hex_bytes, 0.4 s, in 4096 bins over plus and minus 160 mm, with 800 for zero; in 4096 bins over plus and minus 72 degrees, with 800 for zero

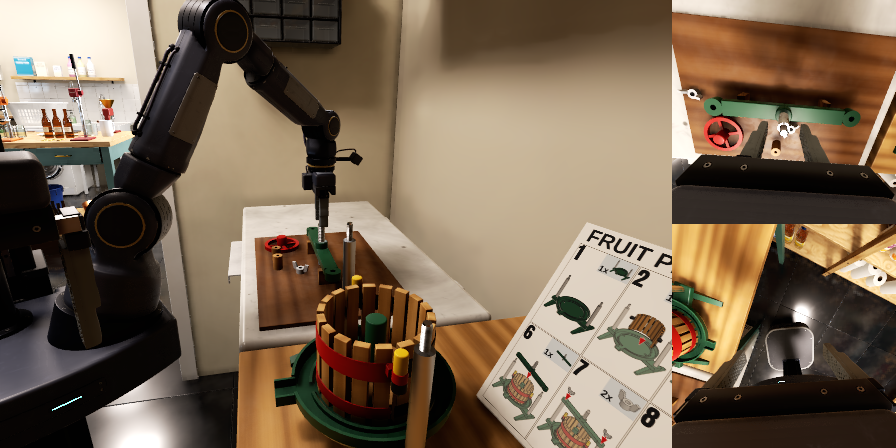R -218 157 189, 0 100 0, -76 0 -65, 110. L -32 296 890, 0 100 0, 22 0 -98, 45. Base. Camera 436, 0 33 94, 100 -1 0

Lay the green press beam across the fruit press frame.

80080080080080080000080280D9CB800800800969800800800
